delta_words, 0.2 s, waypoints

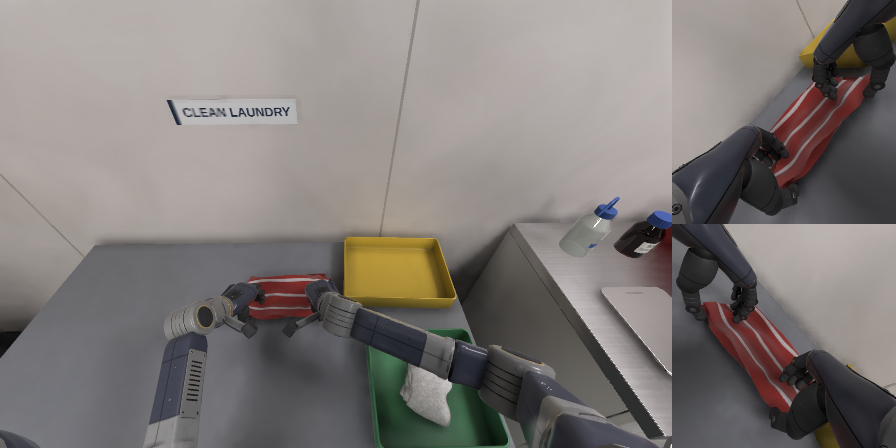R -55 690 380, -5 99 12, -39 -13 91, 40, tips 15 23 123, 21 75 125, 4 79 125, -13 80 122, -28 82 109. L -225 690 373, 4 99 12, -29 13 -95, 42, tips 15 -22 124, 21 -76 125, 4 -81 125, -13 -78 122, -27 -80 109. Base. Head 0 44. Camera 707, 0 69 72, 100 0 0

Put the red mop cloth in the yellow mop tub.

R down 3 away 4 tipaway 1 close 15t501508499i500494499m500494499r500491500l500492500 L down 4 away 5 tipaway 1 close 17t501489498i500507499m500507499r500506500l500506500 B500500500
